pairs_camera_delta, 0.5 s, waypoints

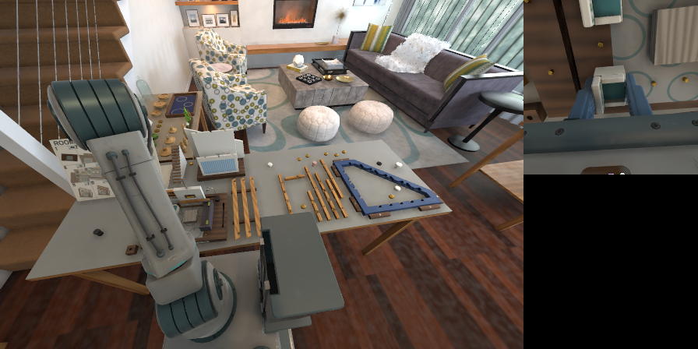R -389 211 722, 0 66 75, 99 -8 7, 33. Base. Head -97 49. Camera 741, 0 -66 -75

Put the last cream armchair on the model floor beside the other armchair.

position x=+0 y=+7 z=+8 rotation rx=-0.4 ry=+0.2 rz=+0.0 grip=-10 | base forward=+0 left=+0 turn_left=+0.0 | head pan=+0.1 tilt=+0.0
